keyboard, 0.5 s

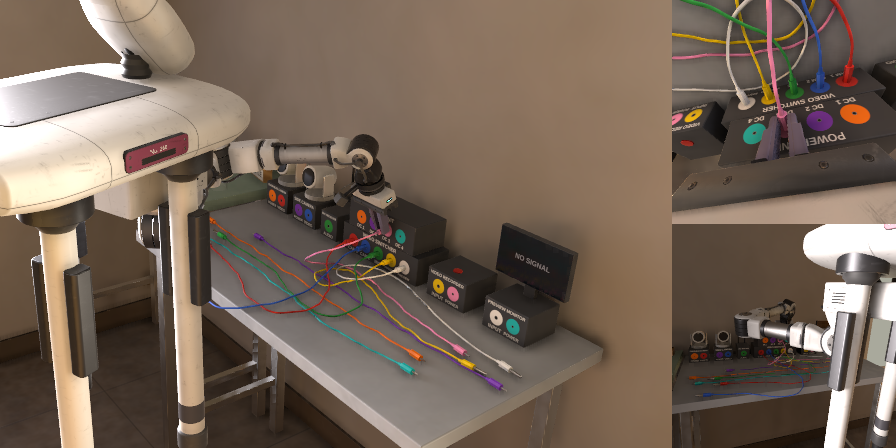R 156 757 1752, 28 93 24, -64 0 77, 12. Base. Camera 1729, 2 40 92, 100 -6 0

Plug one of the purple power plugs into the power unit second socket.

> a2 r5 s2 z14
